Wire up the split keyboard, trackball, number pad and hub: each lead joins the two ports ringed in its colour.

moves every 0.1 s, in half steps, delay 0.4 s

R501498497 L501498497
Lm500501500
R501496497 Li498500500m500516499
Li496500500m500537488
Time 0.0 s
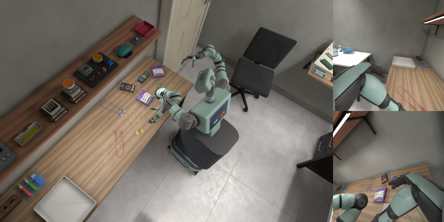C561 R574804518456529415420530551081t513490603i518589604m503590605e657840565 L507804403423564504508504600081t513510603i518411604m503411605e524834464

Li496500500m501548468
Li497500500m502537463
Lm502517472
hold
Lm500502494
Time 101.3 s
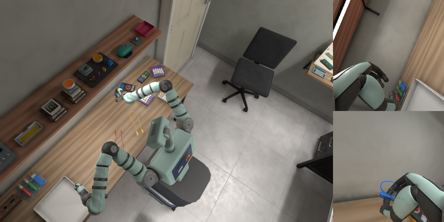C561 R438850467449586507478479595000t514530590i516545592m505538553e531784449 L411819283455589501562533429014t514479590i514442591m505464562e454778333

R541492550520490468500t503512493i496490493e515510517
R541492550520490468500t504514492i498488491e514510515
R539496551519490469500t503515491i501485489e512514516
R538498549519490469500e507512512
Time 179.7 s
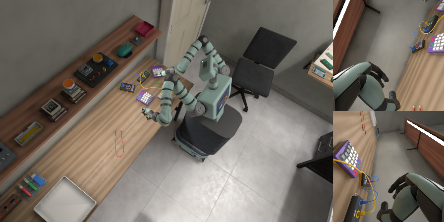C561 R520839513442575533422462450014t514521590i514558592m505536562e604787567 L496819408455589501563533429014t514479590i514442591m505464562e538779459

R509504506473528505500e489504486
R509506506474528504500e487510494
R510504505475528506500e485512495
R511504503475526506500e487512494
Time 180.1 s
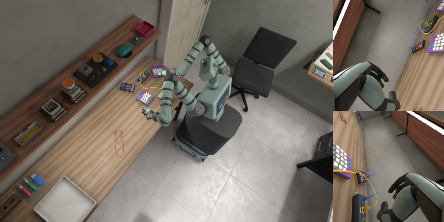C561 R522841514445578530417451475014t514521590i514558592m505536562e606775554 L496819408455589501563533429014t514479590i514442591m505464562e538778459

R511504503474526507500
R509506504474526507500
R509506504475528506500
R509508504475528506500
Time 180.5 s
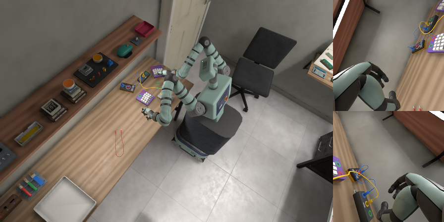C561 R523842515447581525417445504014t514521590i514558592m505536562e604776552 L496819409455589501563532429014t514479590i514442591m505464562e538779459

R509506504475526506500
R509506504474526507500
R510508505474526507500
R510510505475526506500
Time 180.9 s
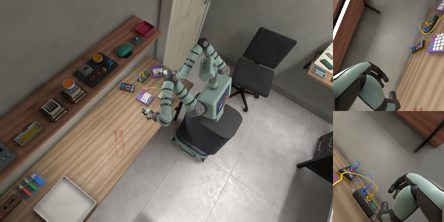C561 R525844516448583519423445532014t514521590i514558592m505536562e601778550 L496819408455589501563533429014t514479590i514442591m505464562e538779459

R509510504474528504500e488508489
R509512504474528504500e490506488
R511514503475526506500e488514496
R509516504474526507500
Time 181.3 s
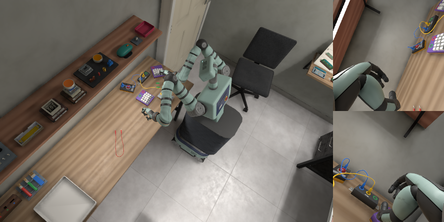C561 R527847516447584513435450557014t514521590i514558592m505536562e599780549 L496819408455589501563533429014t514479590i514442591m505464562e538779459

R508516505474528507500
R509518504475528506500e490508492
R511520503475526506500e490512495
R511522503474526507500e488524510
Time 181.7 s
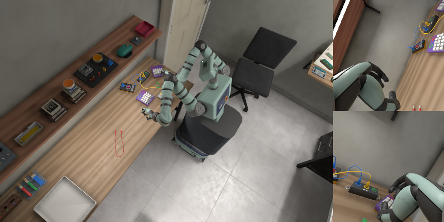C561 R528850517446584508451461578014t514521590i514558592m505536562e597782547 L496819408455589501563533429014t514479590i514442591m505464562e538779459

R509530504474526507500
R509536506475526506500
R508542505477526505500e483534506
R508546502479522504500e484530501
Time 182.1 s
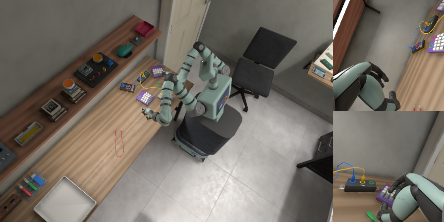C561 R530855517443582503470476592014t514521590i514558592m505536562e594785547 L496819408455589501563533429014t514479590i514442591m505464562e538779459

R507542500486512504500e485530498
R506534501
R504518502
hold
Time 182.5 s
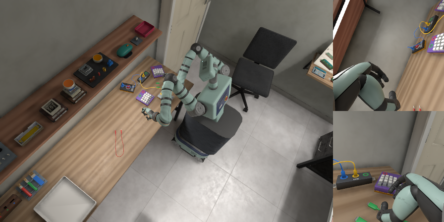C561 R531863518440580499490494599014t514521590i514558592m505536562e591792548 L496819409455589501563532429014t514479590i514442591m505464562e538779459

hold
hold
hold
R492504505t500502500i500498499
